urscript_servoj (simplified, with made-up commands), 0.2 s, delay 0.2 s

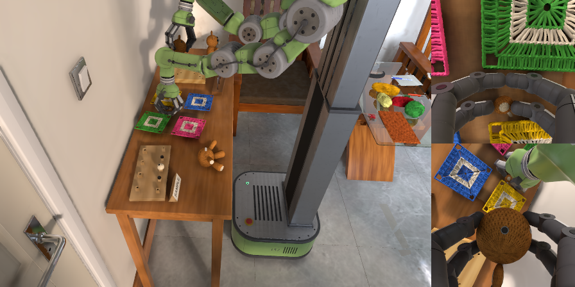R joints 18 -12 66 70 132 164 71, 504 -229 1027, 18 35 -92, 83 45 34, 43, tips 19 -29 145, 18 30 145, -18 31 145, -18 -30 145. L joints -33 31 25 22 143 98 -7, 543 -67 796, 3 12 -99, 98 -20 0, 0, tips 19 9 130, 18 -4 130, -18 -18 130, -18 17 130. Torso joints 760. Base. Camera 301 984 1643, 2 -72 -70, -100 -5 2
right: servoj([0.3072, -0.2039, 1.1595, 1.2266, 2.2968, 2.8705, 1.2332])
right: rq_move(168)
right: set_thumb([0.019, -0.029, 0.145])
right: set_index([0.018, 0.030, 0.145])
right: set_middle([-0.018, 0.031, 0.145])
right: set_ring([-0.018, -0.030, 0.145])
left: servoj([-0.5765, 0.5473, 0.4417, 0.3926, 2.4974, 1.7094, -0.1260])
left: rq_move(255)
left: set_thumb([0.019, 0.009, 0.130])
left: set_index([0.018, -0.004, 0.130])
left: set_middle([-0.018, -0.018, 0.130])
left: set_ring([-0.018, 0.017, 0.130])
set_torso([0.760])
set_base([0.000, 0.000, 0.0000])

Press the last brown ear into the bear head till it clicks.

right: servoj([0.3055, -0.2056, 1.1611, 1.2279, 2.2956, 2.8712, 1.2341])
right: rq_move(198)
right: set_thumb([0.018, 0.014, 0.125])
right: set_index([0.020, -0.028, 0.109])
right: set_middle([-0.017, -0.028, 0.098])
right: set_ring([-0.016, 0.028, 0.102])
left: servoj([-0.5377, 0.4212, 0.6116, 0.4368, 2.4431, 1.8230, -0.2262])
left: set_thumb([0.019, 0.007, 0.129])
left: set_index([0.018, -0.001, 0.129])
left: set_middle([-0.018, -0.016, 0.129])
left: set_ring([-0.018, 0.016, 0.129])
set_base([0.000, 0.000, -0.0001])
